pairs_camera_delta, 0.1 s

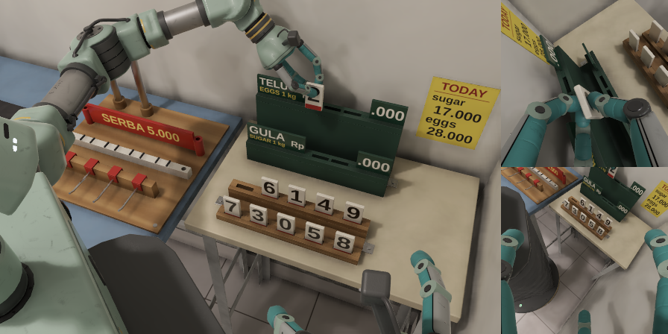R 106 151 427, -6 -10 99, 98 16 7, 142, tips 0 -82 147, 71 41 147, -71 41 147. L 132 -165 964, 69 68 27, -42 67 -61, 2, tips 0 12 146, 5 -6 144, -6 -6 144. Base. Camera 836, -5 -67 -74

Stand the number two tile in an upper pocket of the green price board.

R: position x=+0 y=+0 z=+0 | L: position x=+40 y=-19 z=+16 rotation rx=+0.0 ry=+0.0 rz=-0.1 grip=+21 thumb thumb_x=+0 thumb_y=-25 thumb_z=-16 index index_x=-25 index_y=+18 index_z=-23 middle middle_x=+25 middle_y=+17 middle_z=-22 | base forward=+0 left=+0 turn_left=+0.0
